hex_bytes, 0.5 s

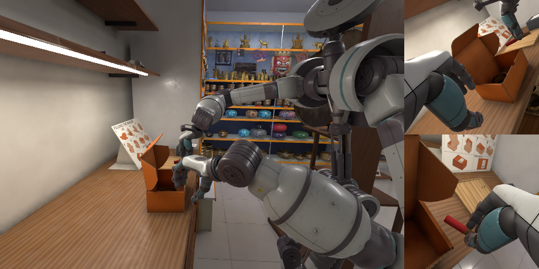R -71 336 937, 0 100 1, -51 -1 86, 10, tips 22 49 153, 29 80 155, 5 79 155. L -36 307 564, -30 91 30, 65 42 -64, 50, tips 21 -23 153, 30 -93 155, 6 -93 154. Base. Camera 1316, 1 22 98, 100 -3 0

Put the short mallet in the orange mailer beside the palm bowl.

B805F889B7FC80468FFFF800800800800800800800800800800800800800800800956800800800800800800800800800800800800
